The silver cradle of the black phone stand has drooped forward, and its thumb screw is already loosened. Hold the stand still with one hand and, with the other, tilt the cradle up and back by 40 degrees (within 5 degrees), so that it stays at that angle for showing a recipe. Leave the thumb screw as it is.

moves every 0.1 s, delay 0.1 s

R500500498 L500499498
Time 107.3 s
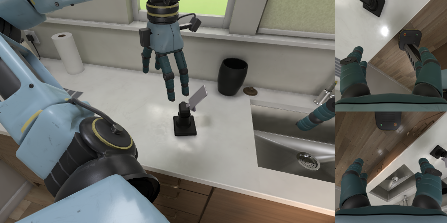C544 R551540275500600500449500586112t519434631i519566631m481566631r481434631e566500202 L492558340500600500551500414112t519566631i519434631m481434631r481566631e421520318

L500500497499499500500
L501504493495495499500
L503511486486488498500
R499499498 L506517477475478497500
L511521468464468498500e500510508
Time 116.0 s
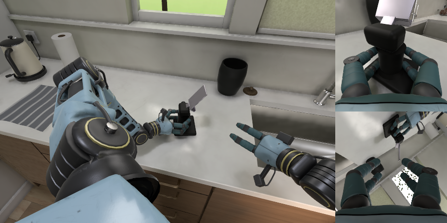C544 R551602331467541585419441497043t519470631i519530631m481530631r481470631e585547217 L511642385583518552553500415048t519532630i519468631m481467631r481532631e438561342

Rt500508499i500487498m500487498r500513498 L501487493
Rt500504499i500494499m500494499r500506499 L507486482
Rt500499501i500502501m500502501r500498501 L513489469
R499499496i500506501m500506501r500494501 L519493455
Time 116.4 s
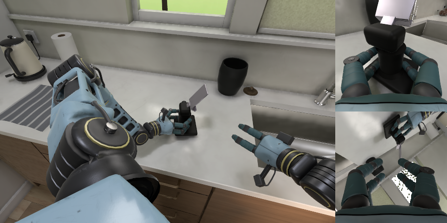C544 R551602331467541585419441497035t519474631i519524630m481524630r481476630e585547216 L514639378583518553554500416048t519532630i519468631m481467631r481532631e436559341

Rt500497501 L523496446
L526498442
L526499441
L523499446
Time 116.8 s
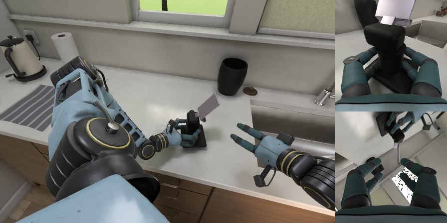C544 R551602331467541585419441497040t519472631i519528631m481528631r481472631e585547216 L522638360583518553554500416048t519532630i519468631m481467631r481532631e439562342

L520500452
L515502463
L511506473
L506508484
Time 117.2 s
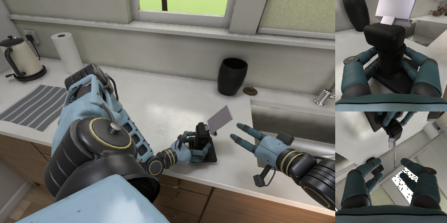C544 R551602331467541585419441497040t519472631i519528631m481528631r481472631e585547216 L527639349583518553554500416048t519532630i519468631m481467631r481532631e444567343

L503509492
L501506496
hold
hold
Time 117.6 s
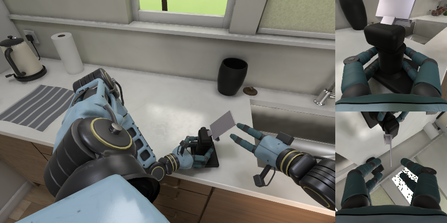C544 R551602331467541585419441497040t519472631i519528631m481528631r481472631e585547216 L528642347583517553553500415048t519532630i519467631m481467631r481532631e446570343

hold
hold
R497502505501501500500t500505500i500495500m500495500r500505500
R494504512t500508498i500489498m500489498r500511498
R491508520500502500500t500504500i500496500m500496500r500504500
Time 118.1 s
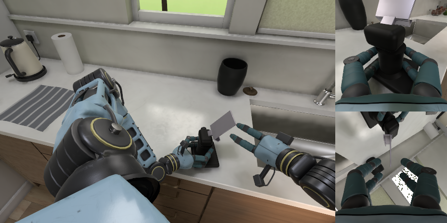C544 R551603332468541585419441497036t519474631i519526631m481526631r481474631e584549218 L528642347583518552553500415048t519532630i519468631m481467631r481532631e446570344

R489509525t500509497i500486496m500486496r500514496
R489511526t500499501i500502501m500502501r500498501
R490510524500501500500t500503501i500497501m500497501r500503501
R492509520t500501502
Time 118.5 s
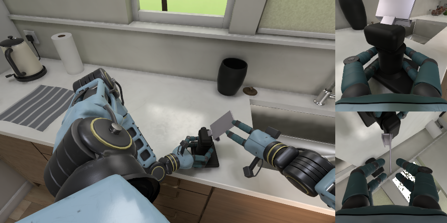C544 R547607342468541586419441498023t519479631i519519630m481519630r481481630e576549227 L528642347583518553553500415048t519532630i519468631m481467631r481532631e446570344

R493507516t500504501
R495505512t500507498i500489497m500489497r500511497
R496503508t500502500i500499500m500499500r500501500
R497501504
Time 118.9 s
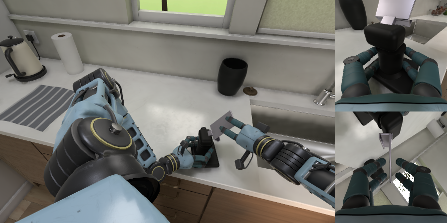C544 R545609347469541586419441499013t519485631i519514630m481514630r481486630e570550233 L528642347583518553553500415048t519532630i519468631m481467631r481532631e446570343

Rt500498501
hold
Rt500505500i500496501m500496501r500504501
hold
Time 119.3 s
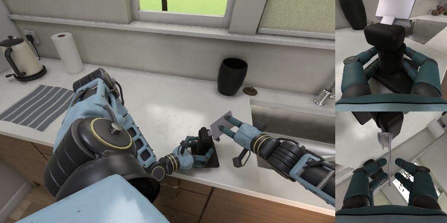C544 R545609348469541586419441499017t519483631i519516631m481516631r481484631e569550233 L528642347583518552553500415048t519532630i519468631m481467631r481532631e446570344

Rt500506500 Lt500469489i500548475
Rt500506500i500494500m500494500r500506500
Rt500506500i500494500m500494500r500506500
Rt500500499i500494500m500494500r500506500
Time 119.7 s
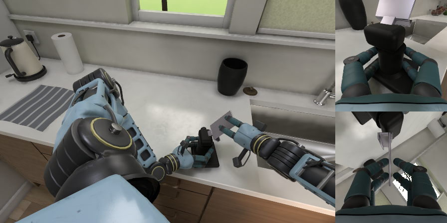C544 R545609348469541586419441499005t519490632i519511631m481511631r481489631e569550233 L528642347583518553553500415048t519532630i519468631m481467631r481532631e446570344

Rt500501499
Rt500513494i500483491m500482491r500517491
Rt500525486i500469477m500468477r500533476
Rt500531479i500460465m500459464r500542463
Rr500540465
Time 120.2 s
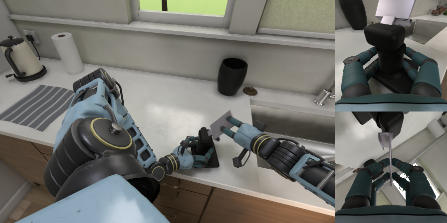C544 R545609348469541586419441499000t519493630i519506631m481507631r481494631e569550233 L528642347583518552553500415048t519532630i519468631m481467631r481532631e446570343

Rt500529480
hold
Rt500528481
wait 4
R500499497
hold
hold
R497497497500500497500 L498502499
R494495496501500493500 L498503499
R490493496501500488500
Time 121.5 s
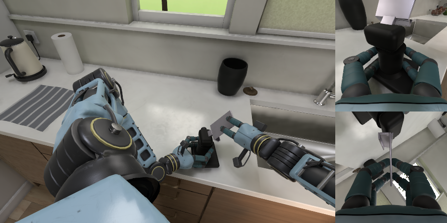C544 R545609348470541586418443499000t519493630i519506631m481507631r481494631e570551233 L528642347583517552553500415048t519532630i519468631m481467631r481532631e446570343

R487492496500500485500
R486492497500500483500 L497503499
R485492497500500482500
R484492497501500482500
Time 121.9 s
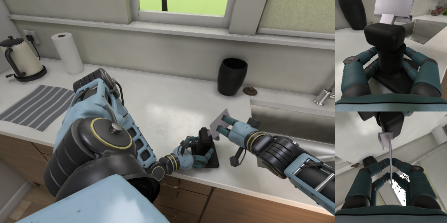C544 R541607348477546586409458499000t518493630i519506631m481506631r481493631e573559230 L528642347584517552553500415048t519532630i519468631m481467631r481532631e446570344

R484493497501500482500
R483494497501500482500
R483494497500500482500
R483495497500500482500
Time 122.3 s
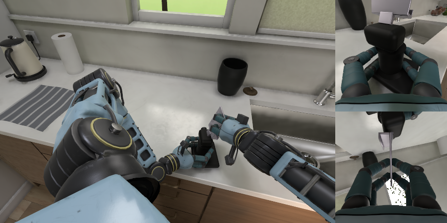C544 R536605348489549586402480499000t519493630i519506631m481506631r481493631e571561231 L528642347584517552553500415048t519532630i519468631m481467631r481532631e447570344

R483496497500500482500
R484497497501500483500
R486498497501500486500
R489498497500500489500
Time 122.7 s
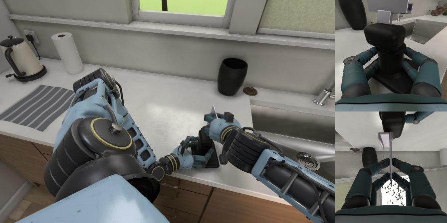C544 R532604348498550587400498498000t519493630i519506631m481506631r481493631e568559234 L529642347584517552553500415048t519532630i519468631m481467631r481532631e447570344

R492499497500500492500
R495499497
Rt500527482m500460464
hold
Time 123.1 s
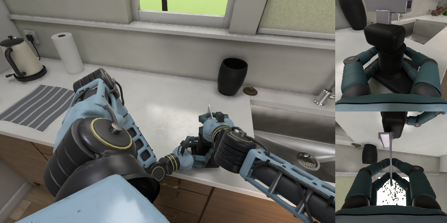C544 R530604348502550587400507499000t519493630i519506631m481506631r481493631e566558236 L529642347583517552553500415048t519532630i519468631m481467631r481532631e447570344

hold
R500499498
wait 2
R499499498
Rt500517491i500473482m500472481r500527482
Rt500503499i500495498m500495498r500505498
Rt500498500i500502500m500502500r500498500
Rt500496500i500504500m500504500r500496500
Rt500493500i500508500m500508500r500492500
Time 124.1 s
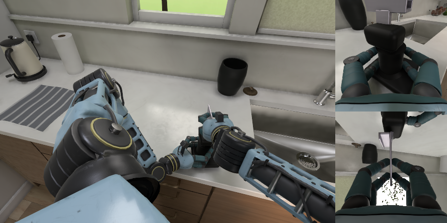C544 R530604348502550587400507499003t519490631i519509631m481509631r481490631e566558236 L529642347583517552553500415048t519532630i519468631m481467631r481532631e447570344

Rt500492500i500508499m500508499r500492499
R500500499t500495501i500506500m500506500r500495500
Lt500470490
R500498496t500491500i500510500m500509500r500491500
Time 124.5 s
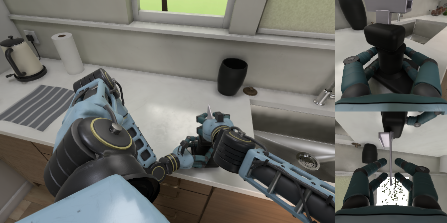C544 R530604348502550587400507499017t519483631i519516631m481516631r481484631e566558236 L529642347583517552553500415048t519532630i519468631m481467631r481532631e447570344

R499494488t500480500i500521500m500521500r500479500
R498488479t500475500i500526500m500526500r500474500
R499483469t500481500
R498479463 L498501500
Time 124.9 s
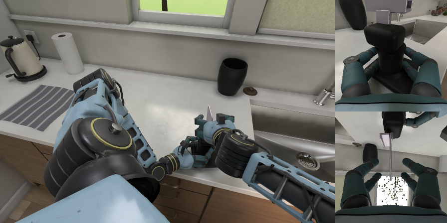C544 R529601342502550587400507499061t519461631i519538631m481538632r481462631e570556233 L529642347583517552553500415048t519532630i519468631m481467631r481532631e447570344

R498477459 L497494501
R499477460 L494490507
R499478464 L489489519
R499481468 L483491532
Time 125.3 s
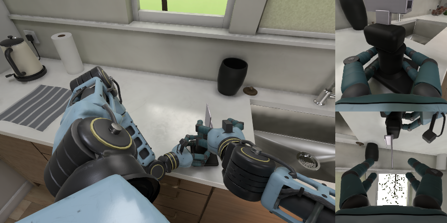C544 R529593329502550587400507499069t519457631i519543631m481543631r481457631e578552225 L527640349583518552553500415048t518532630i519468631m481467631r481532631e444567343

R498485475 L478494544500499499500
R499491482 L475496552
L473497556501498500500
L473498555
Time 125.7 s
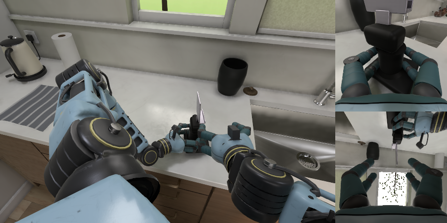C544 R529590322502550587400507498070t519457631i519543631m481543631r481457631e582550222 L519639366583517553554499416048t518532630i519468631m481467631r481532631e438562342

R500499498 L475497549
L479499541500499500500
L484502530
L489505520
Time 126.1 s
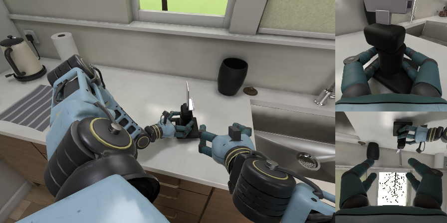C544 R529589322502550587400507499070t519457631i519543631m481543631r481457631e582549221 L511640383583517553554500416048t518532630i519468631m481467631r481532631e437560341

L494507510
L497507503
L499505499
hold
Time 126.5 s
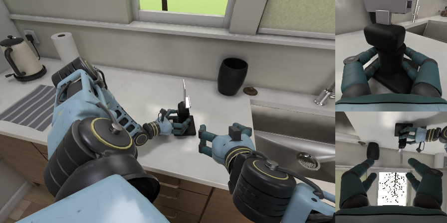C544 R529589322502550587400507499070t519457631i519543631m481543631r481457631e582549221 L511642385583517554555500416048t518532630i519468631m481467631r481532631e438562341

L499501498500499500500
hold
hold
hold
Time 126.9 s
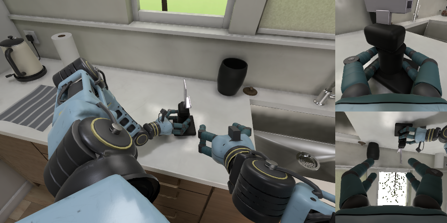C544 R529590322502550587400507498070t519457631i519543631m481543631r481457631e581550222 L511642385582517554555500417048t518532630i519468631m481467631r481532631e438562342

hold
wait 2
R499499500
hold
hold
